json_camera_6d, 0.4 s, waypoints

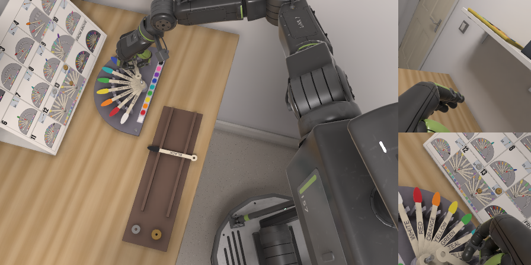R -185 -190 1127, 2 37 93, -99 16 -4, 0, tips 17 35 106, 19 56 108, 6 45 63, -10 42 56, -22 42 51. L -161 328 542, -80 -32 51, 51 -81 29, 96, tips 15 12 123, 21 -106 124, 4 -106 125, -13 -107 122, -28 -104 102. Base. Camera 1035, -1 -37 -93
{"right": {"position": [-0.185, -0.190, 1.127], "rotation": [0.159, 0.915, -0.371, -0.987, 0.156, -0.040], "gripper": 0.000, "thumb": [0.017, 0.035, 0.106], "index": [0.019, 0.056, 0.108], "middle": [0.006, 0.045, 0.063], "ring": [-0.010, 0.042, 0.056], "little": [-0.022, 0.042, 0.051]}, "left": {"position": [-0.161, 0.328, 0.542], "rotation": [-0.326, -0.486, -0.811, 0.505, -0.814, 0.286], "gripper": 0.096, "thumb": [0.015, 0.012, 0.123], "index": [0.021, -0.106, 0.124], "middle": [0.004, -0.106, 0.125], "ring": [-0.013, -0.107, 0.122], "little": [-0.028, -0.104, 0.102]}, "base": [0.000, 0.000, 0.000]}

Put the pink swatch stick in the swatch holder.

{"right": {"position": [-0.177, -0.181, 1.130], "rotation": [0.121, 0.920, -0.374, -0.992, 0.121, -0.025], "gripper": 0.000, "thumb": [0.019, 0.043, 0.102], "index": [0.020, 0.049, 0.104], "middle": [0.006, 0.045, 0.062], "ring": [-0.010, 0.043, 0.056], "little": [-0.022, 0.042, 0.051]}, "left": {"position": [-0.161, 0.328, 0.542], "rotation": [-0.326, -0.486, -0.811, 0.505, -0.815, 0.285], "gripper": 0.096, "thumb": [0.015, 0.012, 0.123], "index": [0.021, -0.106, 0.124], "middle": [0.004, -0.106, 0.125], "ring": [-0.013, -0.107, 0.122], "little": [-0.028, -0.104, 0.102]}, "base": [0.000, 0.000, 0.000]}
